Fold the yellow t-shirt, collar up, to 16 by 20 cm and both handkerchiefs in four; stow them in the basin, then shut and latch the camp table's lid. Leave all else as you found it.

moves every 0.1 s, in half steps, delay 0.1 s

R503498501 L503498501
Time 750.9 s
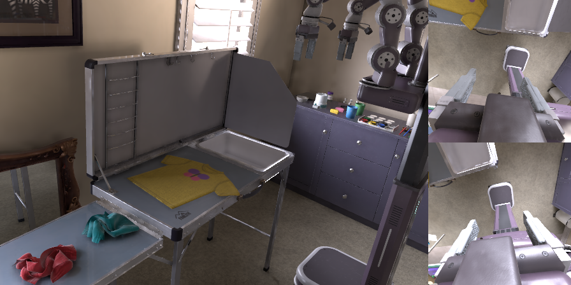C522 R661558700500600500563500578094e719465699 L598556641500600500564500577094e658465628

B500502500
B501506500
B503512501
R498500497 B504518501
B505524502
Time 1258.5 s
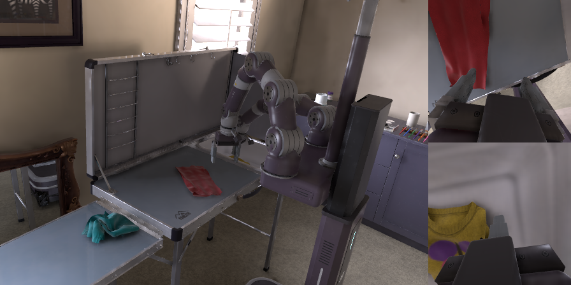C522 R552715752489597522558489581000e588620690 L533673628500600501596500526094e549557592

hold
R501498497
R501502497
R501506497
R502508496
R502508496
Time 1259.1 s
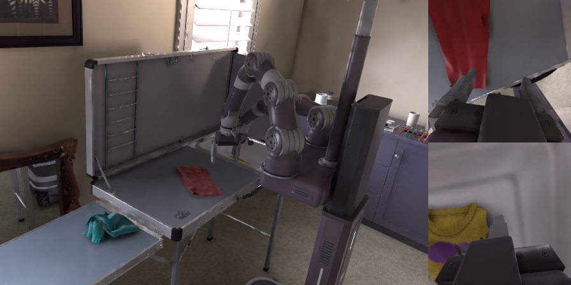C522 R552716751489597522558488581000e588622689 L533673628500600500596500526094e549557592

R502508499
R502508499
R501510497501500502500
R501508497
R501508494
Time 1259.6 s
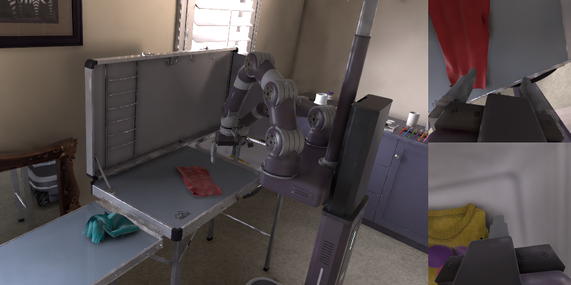C522 R552719752488597522558489580000e589625689 L533673628500600500596500526094e549557592

R497502492
R495498489
R495496489
R495498489
R495496489
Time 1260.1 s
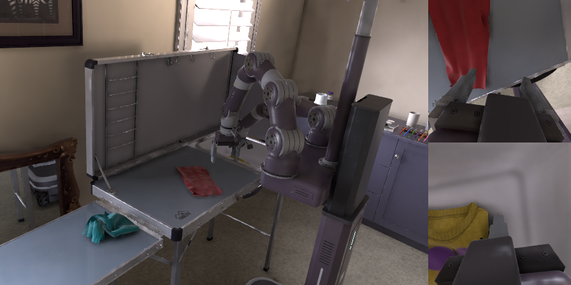C522 R551720750488597522558488580000e588625689 L533673628500600500596500526094e549557592

R494496487
R494496487
R494498487
R492496488
R495496489
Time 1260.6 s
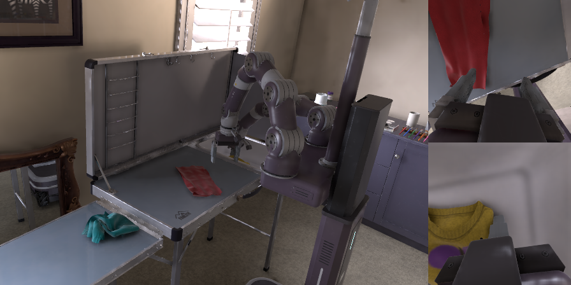C522 R549721747488597522558488580000e586623688 L533673628500600500596500526094e549557592

R495496489
R495498489
R494498487
R495498489
R497496492
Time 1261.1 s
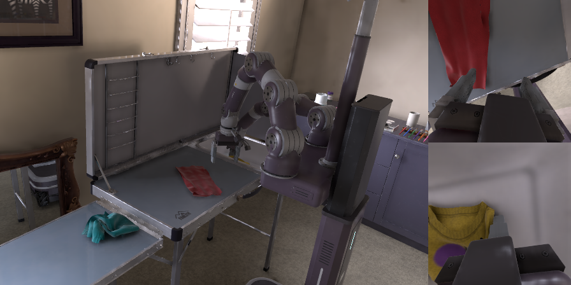C522 R547721745488597522558488580000e585622687 L533673628500600500596500526094e549557592

hold
hold
R503496501
R515492514
R525486526502500499510
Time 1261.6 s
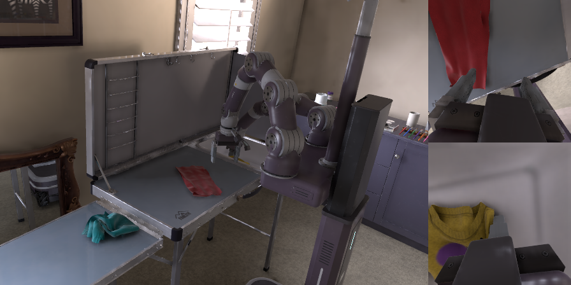C522 R548720745488597522558489580000e586622687 L533673628500600500596500526094e549557592

R526464513502500499509
R524442489499500498509
R524420471
R526412460499500498515
R527416455496500498500
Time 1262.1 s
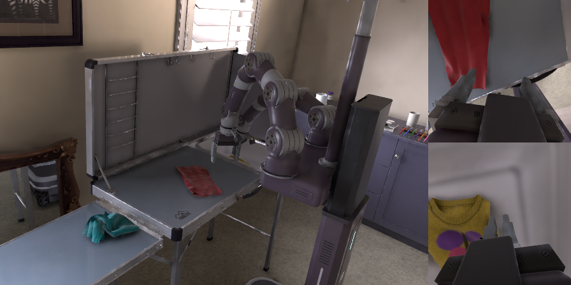C522 R554707744489597523558488580028e588601688 L533673628500600500596500526094e549557592

R529428451492500496518
R527438445488500494500
R526444439484500491518
R523448431483500492500
R523452424483500492518
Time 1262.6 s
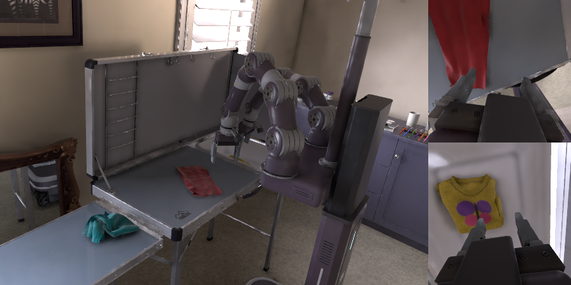C522 R562689730493599515558492581066e591580681 L533673628500600500596500526094e549557592

R523458416484500491500
R522462412484500491510
R517472423485500493500
R513482438488500494500
R509490464
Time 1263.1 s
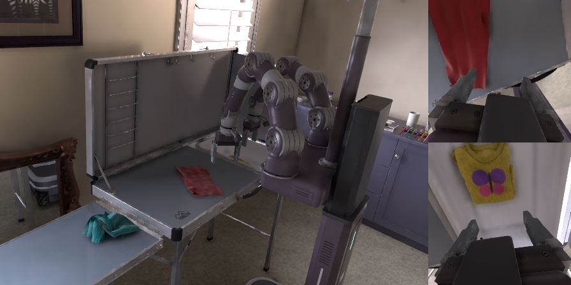C522 R567680710499600502558499582094e592568673 L533673628500600500596500526094e549557592

R503496486
R499498496
hold
R499496496 L499498496500502500500
R491492480500494500500 L488496489500508500500
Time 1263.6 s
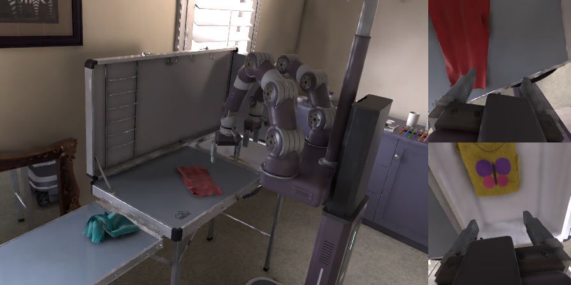C522 R567679707500600500558500582094e592567672 L532673628500600500597500526094e549557592

R481488462500488500495 L472496480500516500495
R470484443500484500500 L457494469500524500500
R462482431500480500497 L448494463500532500497
R459482423499478498500 L444494461501534502500
R461484425497478499497 L446496464501534502497
